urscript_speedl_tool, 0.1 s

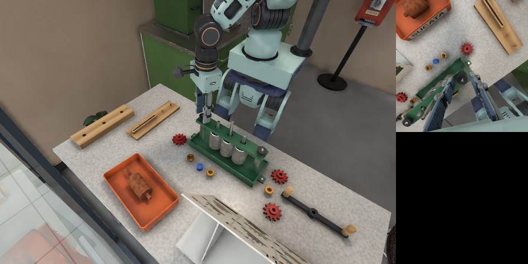R 30 509 548, 0 100 -1, -44 1 90, 44. Base. Camera 671, 2 75 67, 100 -2 0

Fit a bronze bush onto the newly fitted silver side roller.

speedl(in_tool([-0.013, -0.043, -0.121, -0.01, -0.05, -0.69]), a=5)
rq_move(181)
set_base([0.000, 0.000, 0.00])
